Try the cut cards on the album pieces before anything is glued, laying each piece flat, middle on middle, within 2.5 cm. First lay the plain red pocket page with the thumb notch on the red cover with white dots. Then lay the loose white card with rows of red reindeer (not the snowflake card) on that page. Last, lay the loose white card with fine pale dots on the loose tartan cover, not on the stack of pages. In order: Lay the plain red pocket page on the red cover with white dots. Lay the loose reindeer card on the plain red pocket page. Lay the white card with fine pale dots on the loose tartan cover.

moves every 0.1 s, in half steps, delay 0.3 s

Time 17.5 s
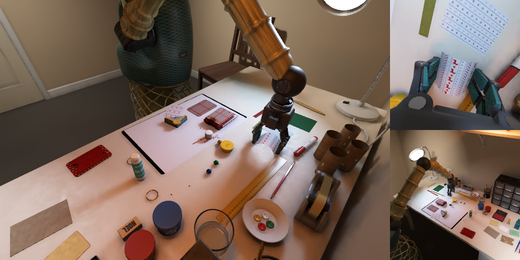C540 R565617375500600500578500438073e494482435

R500476500
hold
R500500500
hold
R497496501500502500500
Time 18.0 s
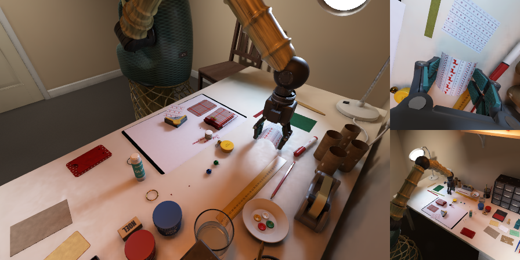C540 R565611375500600500578499438073e493480436

R479482499500506500500
R456466495500512500500
R429456492500520500500e460454517
R407458489500526500500e452448519
R396466487500528500500e447450516
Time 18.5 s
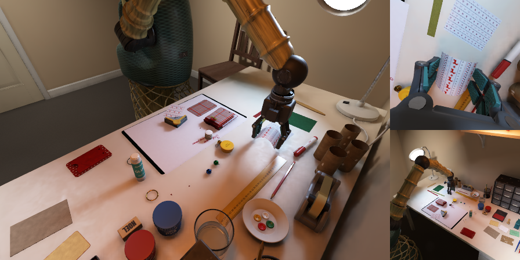C540 R560608374500600500575499434073e489476437

R392474487502530501500
R389484487502530501500
R389490487499532502500
R389492487499532502500
R392490487502532501500
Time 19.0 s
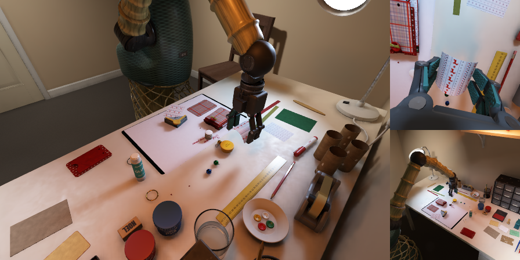C540 R533600371501600500556499417073e475463441

R392492487502534501500e459478512
R389492487499534502500e464478515
R391490489499534502500e464478512
R389490487500534500500e461480508
R390494486502534501500e462484507
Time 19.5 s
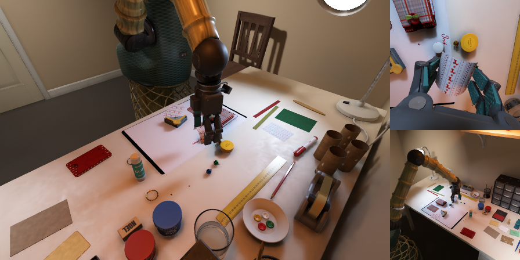C540 R503598368501600500528500404073e462456444

R390492486501534503500
R389492487499534502500
R391492489499534502500
R389496487499534502500
R390500486501534503500
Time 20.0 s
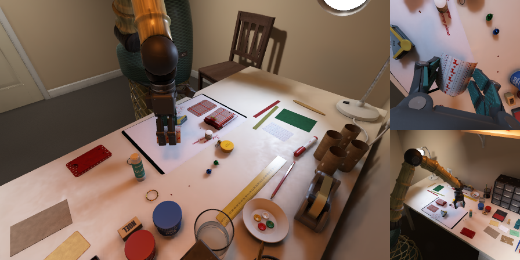C540 R474596365501600500496500400073e450451445

R392508487502534501500
R393518488500532500500e471506481
R392528490499532502500
R395532489499530502500
R398534488499530502500
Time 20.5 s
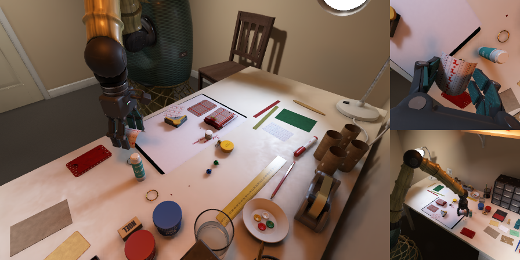C540 R444598361501600500465501406073e439451442

R403538487499530502500
R421542489499528502500
R442542493499524502500
R467540495499516502500
R487536498
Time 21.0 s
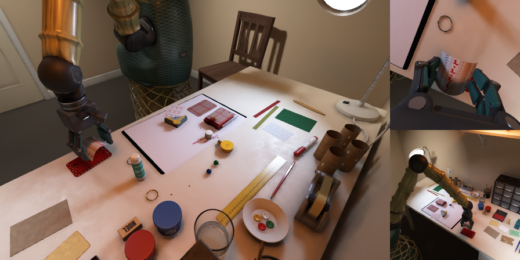C540 R418608359501600500441500420073e429456433

R500526500500502500500
R502516501
hold
hold
R499500502499500502506
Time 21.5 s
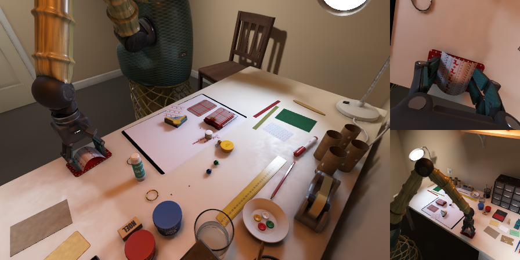C540 R414616358501600500434500425074e427460427

R499500502499500502514
R502500501
R502502501500500500509
R500504500
R500504500500500500510
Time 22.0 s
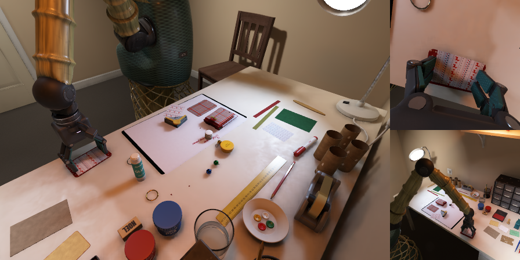C540 R414616358500600500434500425088e428460427

hold
R502500501
hold
hold
hold
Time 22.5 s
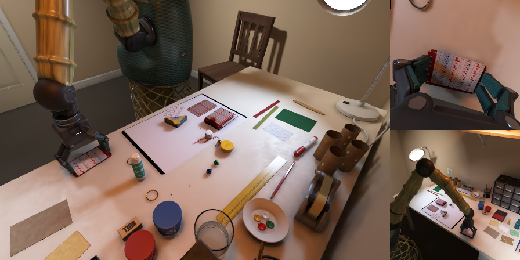C540 R414617358500600500434500425105e428461426

hold
hold
R501498503
hold
R502498501
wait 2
R516476505500496500500
R535452508500492500500
R566442516500486500500e542468546
R588448522500480500500
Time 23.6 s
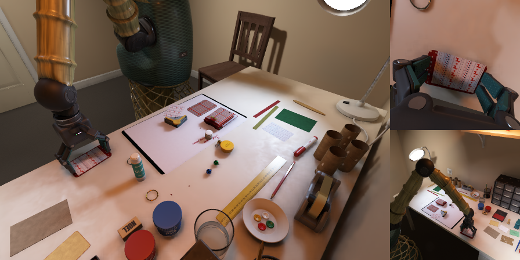C540 R414617358500600500435500424105e429460428

R602458523500476500500
R603462524500476500500
R605464525500474500500
R606468524501474498500
R609480523503474499500e543494530
